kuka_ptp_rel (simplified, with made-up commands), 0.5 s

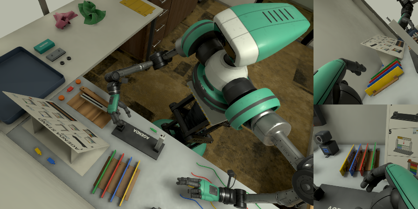R joints 27 25 -20 94 81 -76 1, 456 -55 111, -45 58 -67, 79 61 0, 36, tips 15 21 125, 23 72 125, 6 73 126, -10 40 64, -22 40 57. L joints -18 118 -54 122 -108 -71 172, 309 344 109, 60 -35 -72, -55 48 -69, 96, tips 15 12 123, 23 -106 124, 6 -106 125, -10 -40 66, -21 -39 60. Torso joints 285. Base. Camera 613 360 990, -33 -43 -84, -91 39 16

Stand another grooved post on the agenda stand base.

R: PTP_REL {A1 10.16, A2 4.38, A3 2.20, A4 -17.55, A5 0.39, A6 -4.38, A7 -15.85}
R: GRIP(36.4)
R: SET_ring({ring_x 0.0, ring_y 0.0, ring_z 1.1})
R: SET_little({little_x 0.7, little_y -0.1, little_z 1.4})
